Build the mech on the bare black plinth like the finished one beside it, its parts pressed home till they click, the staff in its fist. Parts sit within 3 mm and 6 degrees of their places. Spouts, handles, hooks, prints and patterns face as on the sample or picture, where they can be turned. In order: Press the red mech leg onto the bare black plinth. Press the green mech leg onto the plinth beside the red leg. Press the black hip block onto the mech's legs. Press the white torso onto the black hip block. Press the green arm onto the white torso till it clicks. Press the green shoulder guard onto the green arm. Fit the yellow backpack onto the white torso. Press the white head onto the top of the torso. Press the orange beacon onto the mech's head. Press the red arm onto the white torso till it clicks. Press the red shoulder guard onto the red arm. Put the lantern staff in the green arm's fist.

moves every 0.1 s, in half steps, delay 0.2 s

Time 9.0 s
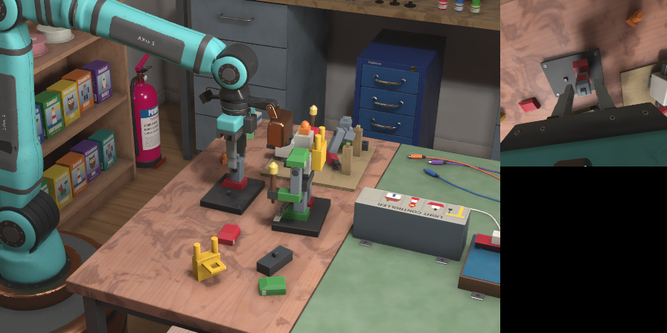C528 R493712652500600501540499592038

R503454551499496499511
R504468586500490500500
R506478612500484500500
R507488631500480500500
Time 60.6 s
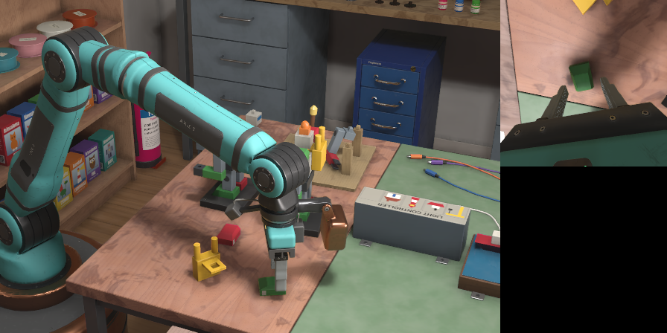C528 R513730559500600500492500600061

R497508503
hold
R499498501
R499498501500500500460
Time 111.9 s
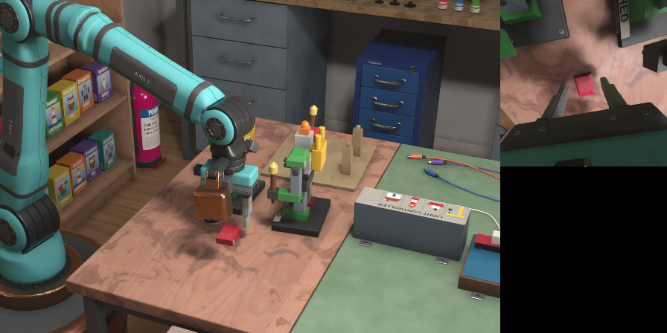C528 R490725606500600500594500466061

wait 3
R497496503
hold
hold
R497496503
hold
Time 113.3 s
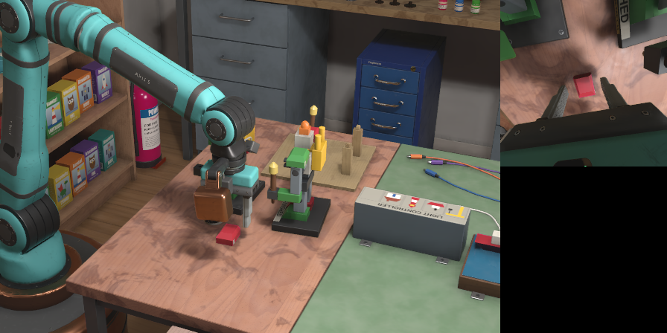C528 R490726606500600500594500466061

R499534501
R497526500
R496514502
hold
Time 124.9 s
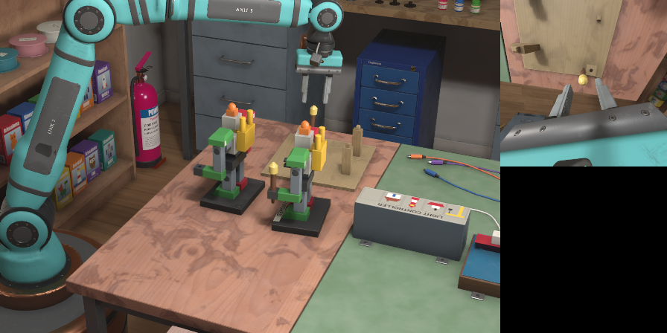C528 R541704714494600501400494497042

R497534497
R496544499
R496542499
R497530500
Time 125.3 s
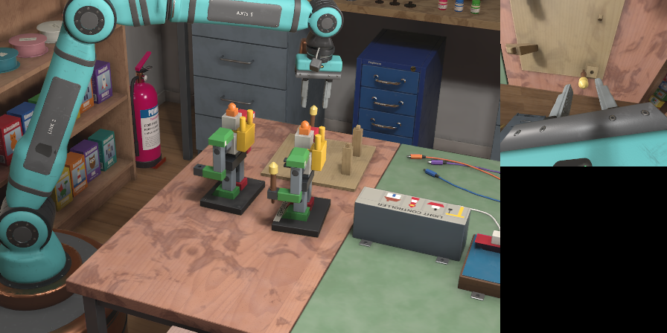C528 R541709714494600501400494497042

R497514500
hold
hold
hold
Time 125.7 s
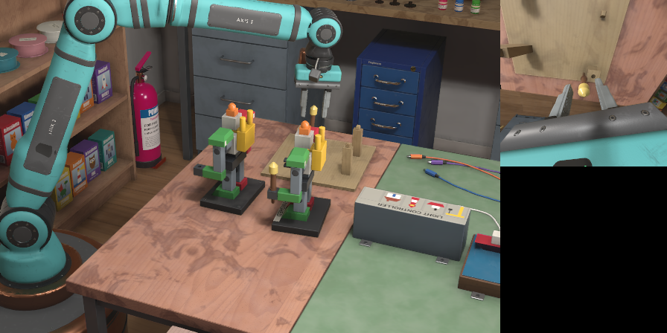C528 R541714714494600501400494497042

R499496499500498500460
R499498499500498500460
R499498499500500500460
hold
hold
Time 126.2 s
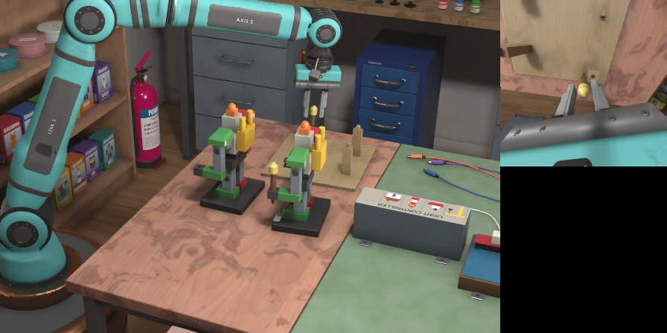C528 R541714714494600501400494496017

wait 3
R497488500
R497474500
R497454500
R499436499
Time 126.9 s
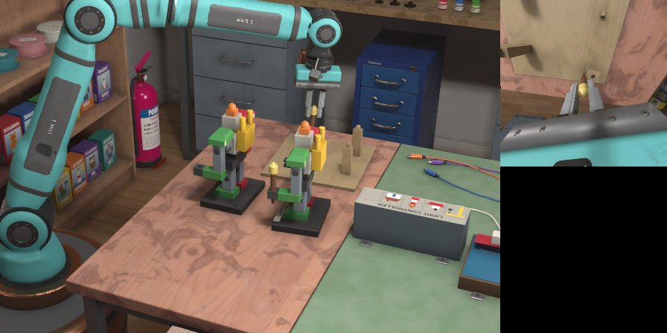C528 R541713714494600501400494497017

R493418496
R482406490500498500500
R459404477501496499500
R435414462501494499500
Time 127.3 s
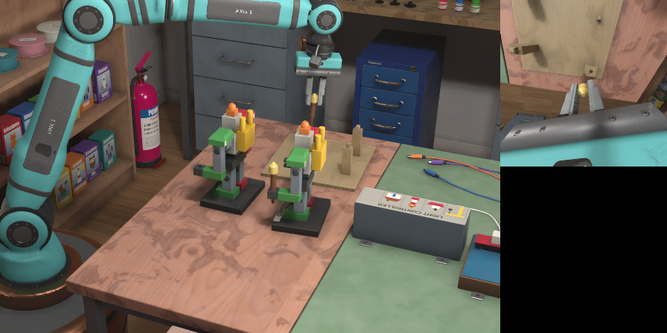C528 R540701714494600501400494497017

R407432445500490497500
R391450436500488497500
R379466428500486497500
R379478423499488499500
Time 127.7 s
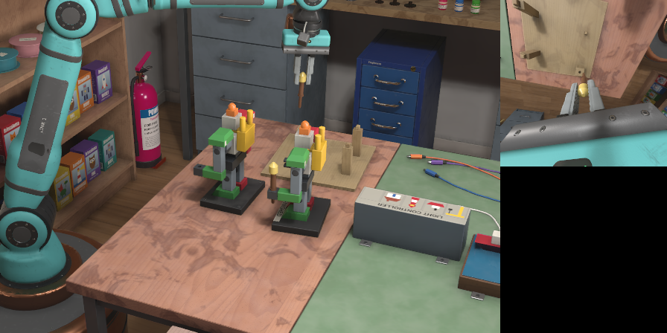C528 R528687707495600501400495492017

R383486415499488499500
R388488409499488499500
R396486400501488499500
R403486393501488499500
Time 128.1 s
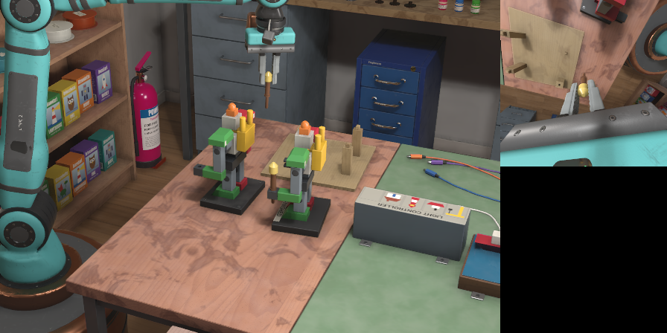C528 R506683692497600500401497483017

R413486384499486499500
R421486377499486499500
R434488372499488499500
R439490369499488499500
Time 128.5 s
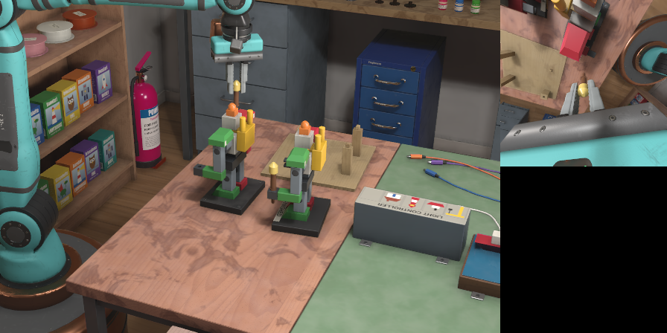C528 R489681672499600501403499475017

R444498370497488497500
R448504377497490497500
R458520399
R470534425497496500500
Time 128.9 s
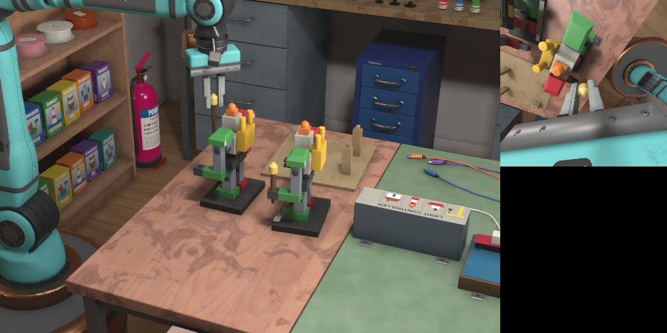C528 R478680649500600501406501467017

R482536457
R493530481
R498520496
R500514500
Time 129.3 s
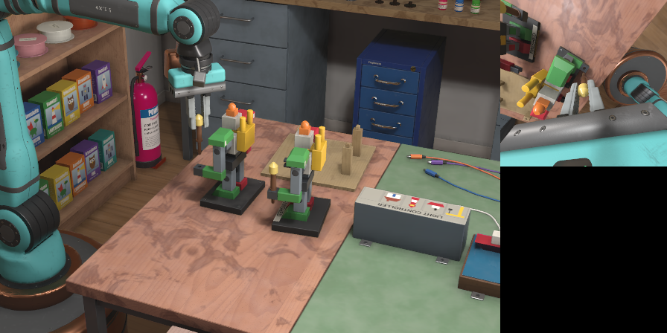C528 R472686636500600500406500465017

R499506501
R499502501
R499500501
hold
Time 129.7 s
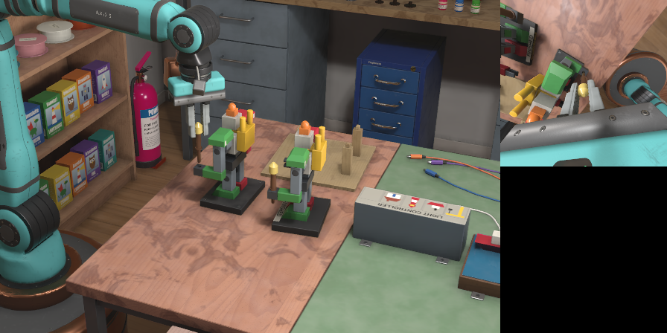C528 R473688635500600500406500465017

hold
hold
hold
hold
R497498503
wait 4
R499500501
R497502503
R497506503
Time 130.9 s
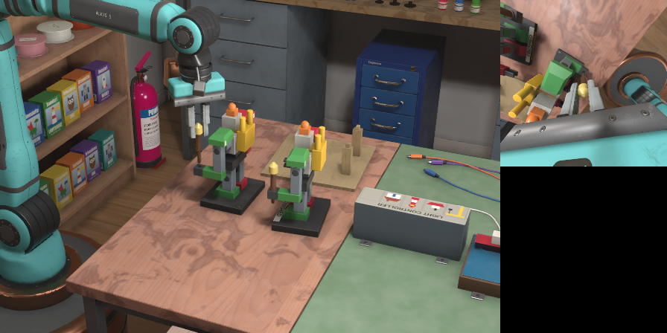C528 R473689636500600500406500465017

R497508503
R499510501
R499510501
R499510501
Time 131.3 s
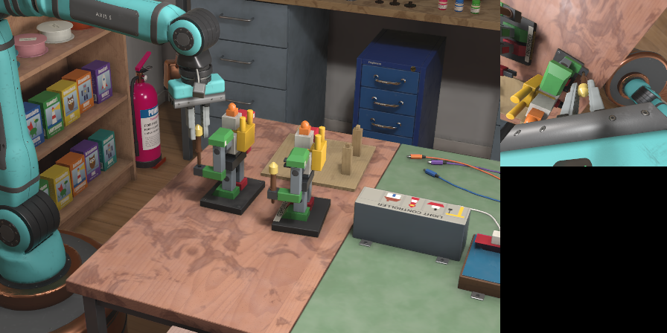C528 R472690636500600500406500465017

R497510500
R499510501
R499512501
R499512501
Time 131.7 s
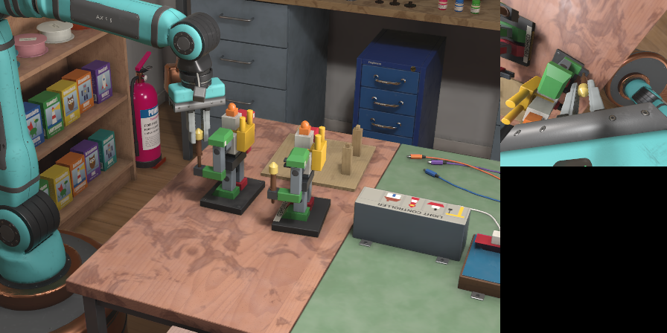C528 R473693636500600500406500465017

R497512503
R497512503
R497512503
R499512501
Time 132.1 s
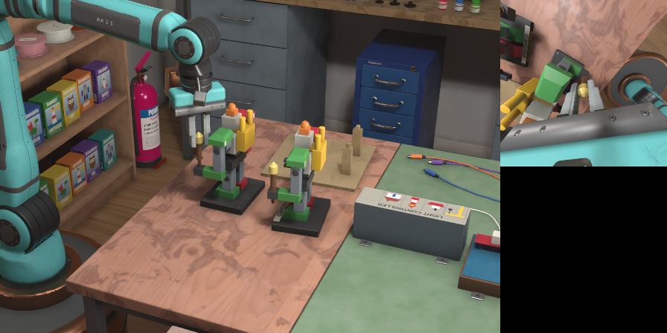C528 R473695636500600500406500465017

R499512501
R499510501
R497510500
R497512500
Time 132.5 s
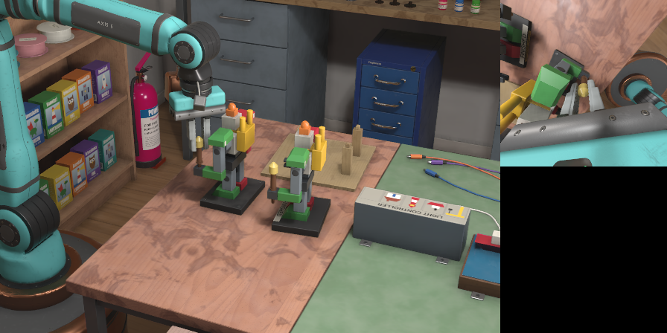C528 R473697636500600500406500465017

R499512501
R497512503
R497510503
R499512501
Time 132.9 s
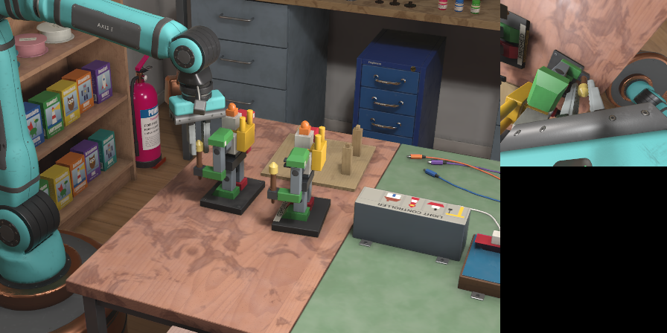C528 R473699636500600500406500465017

hold
hold
R499504501500500500500
R499498501
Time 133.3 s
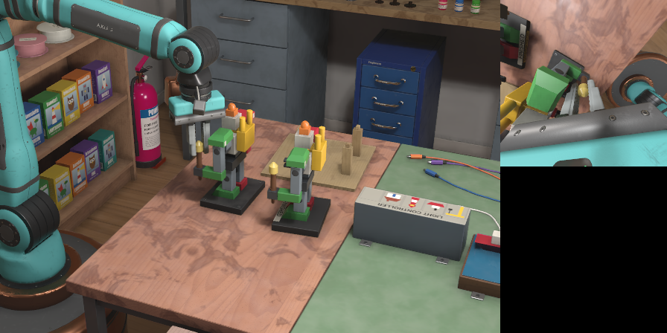C528 R473699636501600499406501465017

hold
R499498501501500499510
R499498501501500499507
hold
hold
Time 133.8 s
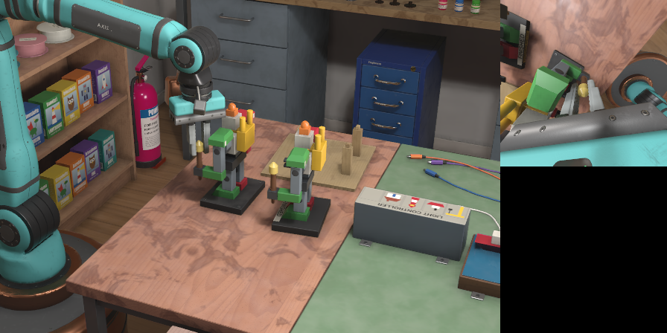C528 R473699636501600500406501465024

hold
hold
R497488500499500499506
R497476500
R496458502
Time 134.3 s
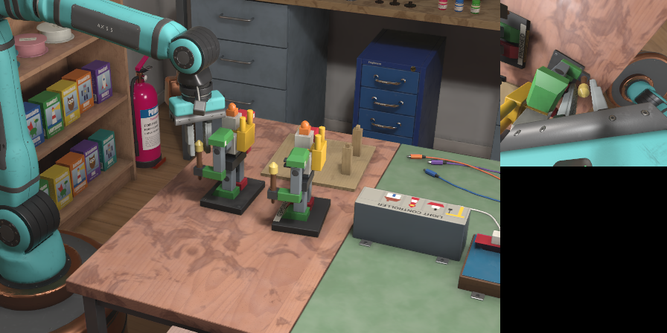C528 R473699636501600500406501465025

R493446505
R481436515
R468434528
R455440535
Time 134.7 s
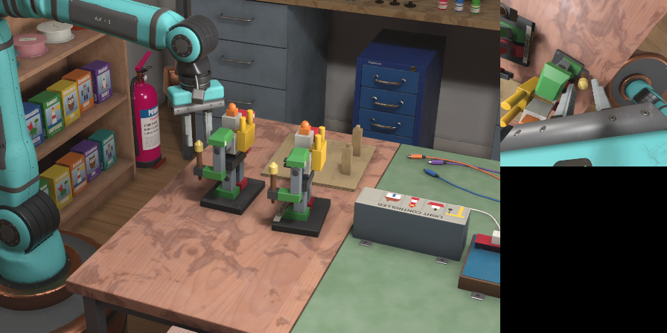C528 R472690636501600499406501465030

R454448537
R464462529
R476474519
R488488508
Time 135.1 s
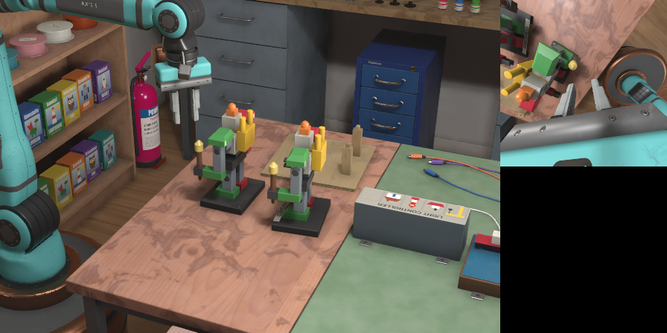C528 R464681643502600499406501465030

hold
hold
hold
hold
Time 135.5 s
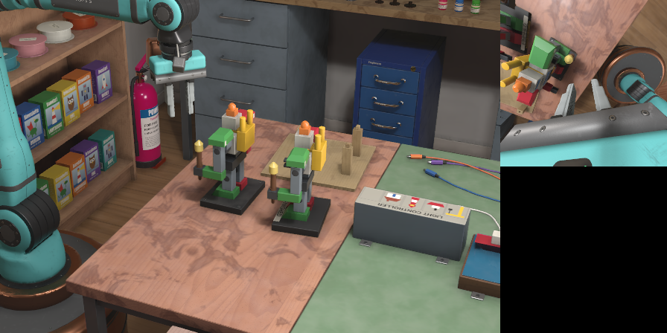C528 R463679644502600499406501465030

hold
hold
hold
hold
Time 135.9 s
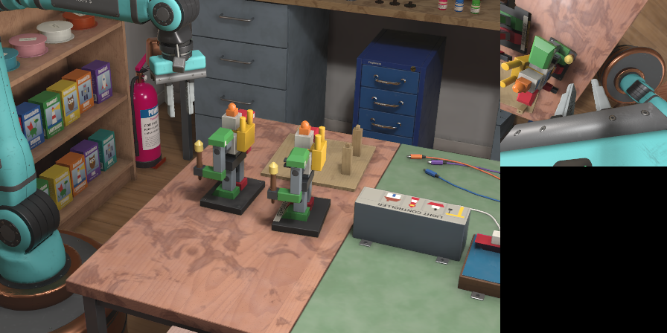C528 R463679643502600499406501465030

hold
hold
hold
hold
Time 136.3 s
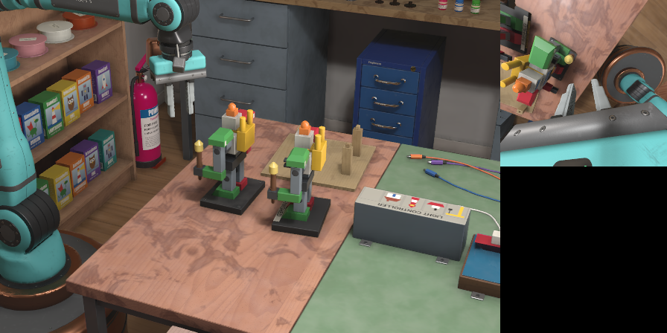C528 R463679643502600499406501465030

done
